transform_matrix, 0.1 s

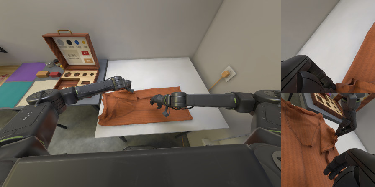R 392 -114 883, 0 1 -100, 72 70 0, 31, tips 13 17 105, 18 61 106, 3 61 106, -11 61 102, -23 63 92. L 549 61 860, 0 0 -100, -94 33 0, 0, tips 11 -32 105, 16 -43 106, 3 -39 106, -10 -38 103, -23 -40 92. Base. Head -3 56. Camera 125 -5 1436, 55 -3 -83, -5 -100 0
right matrix: -0.696 0.718 0.001 0.392 0.718 0.696 0.005 -0.114 0.003 0.005 -1.000 0.883; gripper: 0.031; thumb: 0.013 0.017 0.105; index: 0.018 0.061 0.106; middle: 0.003 0.061 0.106; ring: -0.011 0.061 0.102; little: -0.023 0.063 0.092
left matrix: -0.329 -0.944 -0.001 0.549 -0.944 0.329 0.003 0.061 -0.002 0.001 -1.000 0.860; gripper: 0.000; thumb: 0.011 -0.032 0.105; index: 0.016 -0.043 0.106; middle: 0.003 -0.039 0.106; ring: -0.010 -0.038 0.103; little: -0.023 -0.040 0.092
base: 0.000 0.000 0.000
head: -0.052 0.980

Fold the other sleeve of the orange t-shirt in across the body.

right matrix: -0.696 0.718 0.002 0.392 0.718 0.696 0.005 -0.113 0.003 0.005 -1.000 0.883; gripper: 0.032; thumb: 0.013 0.017 0.104
left matrix: -0.383 -0.924 -0.006 0.533 -0.924 0.383 0.004 0.068 -0.001 0.007 -1.000 0.875; gripper: 0.001; thumb: 0.014 -0.052 0.098; index: 0.016 -0.032 0.102; middle: 0.004 -0.034 0.103; ring: -0.010 -0.038 0.102
